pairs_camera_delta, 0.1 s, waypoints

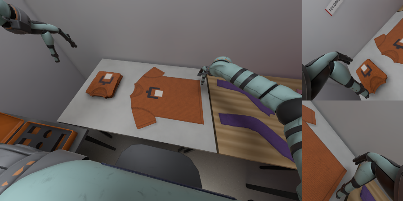R 335 -152 670, 7 50 86, 12 -86 49, 81, tips 13 -10 103, 18 89 104, 3 90 105. L -328 -188 388, 2 54 84, -21 83 -52, 81, tips 13 10 103, 18 -89 104, 3 -90 105. Base. Head 12 52. Camera 1389, -2 -54 -84

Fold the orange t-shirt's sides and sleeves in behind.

R: position x=+9 y=+11 z=+5 rotation rx=-2.5 ry=-0.3 rz=+5.0 thumb thumb_x=+0 thumb_y=+0 thumb_z=+0 index index_x=+0 index_y=+0 index_z=+0 middle middle_x=+0 middle_y=+0 middle_z=+0 | L: position x=+0 y=-1 z=+0 rotation rx=-0.1 ry=-0.2 rz=+0.1 | base forward=+0 left=+1 turn_left=+0.0 | head pan=+0.1 tilt=-0.1
